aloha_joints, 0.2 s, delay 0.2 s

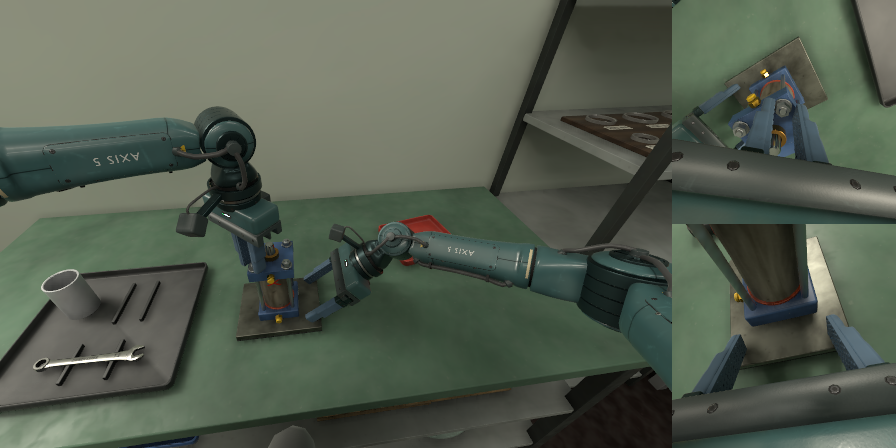R joints 66 35 -86 84 -63 44 -64, 494 -12 29, 0 79 -62, 100 -1 0, 85. L joints 101 25 -98 93 -80 87 -157, 470 81 164, -1 1 -100, 68 74 0, 21. Torso joints 410. Base. Camera 113 -11 501, 79 -10 -61, -13 -99 0
[1.765, 0.444, -1.716, 1.615, -1.394, 1.518, -2.733, 0.19, 1.147, 0.603, -1.506, 1.459, -1.092, 0.760, -1.115, 0.77, 0.410, 0.000, 0.000, 0.000]

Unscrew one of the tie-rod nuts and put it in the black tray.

[1.784, 0.444, -1.743, 1.616, -1.379, 1.493, -2.216, 0.08, 1.142, 0.592, -1.524, 1.440, -1.105, 0.765, -1.112, 0.77, 0.409, 0.000, 0.000, 0.000]
